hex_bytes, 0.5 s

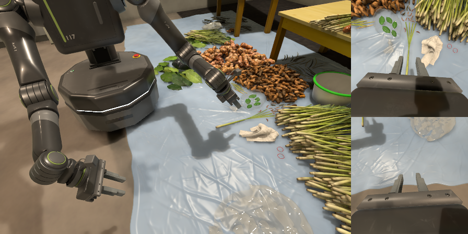R -224 532 259, 62 78 10, 16 0 -99, 35. L 242 563 666, 56 81 17, 29 0 -96, 34. Camera 708, -6 68 73, 100 9 0

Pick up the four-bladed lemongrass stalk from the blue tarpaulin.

68E7FD9CA800800800AFA6A98049D8800800800AFE
